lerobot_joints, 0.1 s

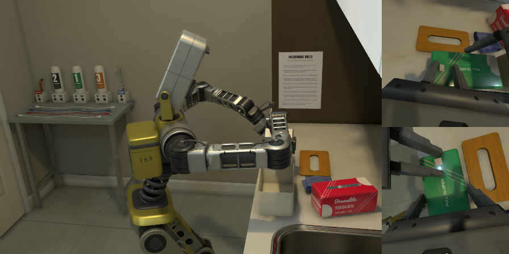R joints 92 23 -90 94 -92 61 7, 487 41 89, 21 45 -87, 91 -42 0, 102. L joints 89 51 -91 116 -118 52 41, 513 108 102, 59 -39 -71, -56 -83 0, 36. Torso joints 363. Base. Camera -122 -1470 881, 15 91 -38, 98 -19 -8
{"right_j1.pos": 91.6, "right_j2.pos": 22.8, "right_j3.pos": -89.7, "right_j4.pos": 94.2, "right_j5.pos": -92.0, "right_j6.pos": 61.1, "right_j7.pos": 7.2, "right_grip.pos": 92, "left_j1.pos": 89.5, "left_j2.pos": 51.4, "left_j3.pos": -90.7, "left_j4.pos": 116.4, "left_j5.pos": -118.5, "left_j6.pos": 52.1, "left_j7.pos": 41.0, "left_grip.pos": 32, "t1.pos": 363.0, "forward.pos": 0.0, "left.pos": 0.0, "turn_left.pos": 0.0}

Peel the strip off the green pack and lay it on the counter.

{"right_j1.pos": 91.7, "right_j2.pos": 22.8, "right_j3.pos": -89.7, "right_j4.pos": 94.1, "right_j5.pos": -91.9, "right_j6.pos": 61.1, "right_j7.pos": 7.1, "right_grip.pos": 88, "left_j1.pos": 89.5, "left_j2.pos": 51.5, "left_j3.pos": -90.7, "left_j4.pos": 116.4, "left_j5.pos": -118.5, "left_j6.pos": 52.1, "left_j7.pos": 40.9, "left_grip.pos": 32, "t1.pos": 363.0, "forward.pos": 0.0, "left.pos": 0.0, "turn_left.pos": 0.0}
